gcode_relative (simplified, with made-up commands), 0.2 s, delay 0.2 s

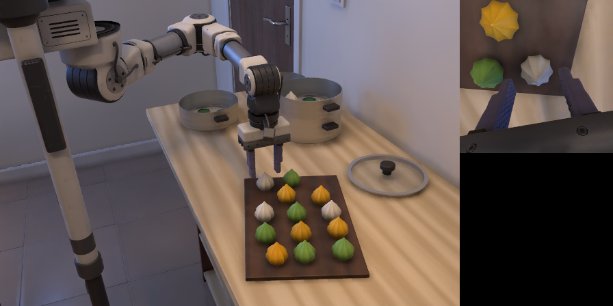R 550 -186 63, 0 0 -100, -99 14 0, 52. Base. Camera 94 -1033 644, 35 80 -48, 90 -43 -6

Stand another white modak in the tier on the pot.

G91 G1 X0.3 Y0.1 Z-7.9
